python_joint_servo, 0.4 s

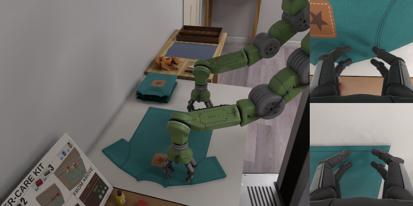R joints -13 -28 65 44 150 97 -2, 420 -119 33, 0 0 -100, -97 25 0, 49, tips 18 -33 147, 18 32 147, -18 32 147, -18 -32 147. L joints 10 10 22 54 32 -104 7, 528 280 33, 0 0 -100, -97 26 0, 50, tips 18 33 147, 18 -33 147, -18 -33 147, -18 33 147. Torso joints 823. Base. Camera 538 1052 916, 8 -82 -57, -100 -6 -5
right.servo_j([-0.228, -0.487, 1.128, 0.774, 2.627, 1.692, -0.034])
right.gripper.move(0.049)
right.move_thumb(0.018, -0.033, 0.147)
right.move_index(0.018, 0.032, 0.147)
right.move_middle(-0.018, 0.032, 0.147)
right.move_ring(-0.018, -0.032, 0.147)
left.servo_j([0.180, 0.182, 0.384, 0.939, 0.567, -1.813, 0.129])
left.gripper.move(0.050)
left.move_thumb(0.018, 0.033, 0.147)
left.move_index(0.018, -0.033, 0.147)
left.move_middle(-0.018, -0.033, 0.147)
left.move_ring(-0.018, 0.033, 0.147)
torso.move(0.823)
base.move(0.000, 0.000, 0.000)

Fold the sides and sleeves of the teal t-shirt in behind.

right.servo_j([-0.229, -0.463, 1.093, 0.761, 2.641, 1.657, -0.018])
right.gripper.move(0.050)
right.move_index(0.018, 0.033, 0.147)
right.move_middle(-0.018, 0.033, 0.147)
right.move_ring(-0.018, -0.033, 0.147)
left.servo_j([0.183, 0.205, 0.356, 0.909, 0.556, -1.772, 0.107])
left.gripper.move(0.051)
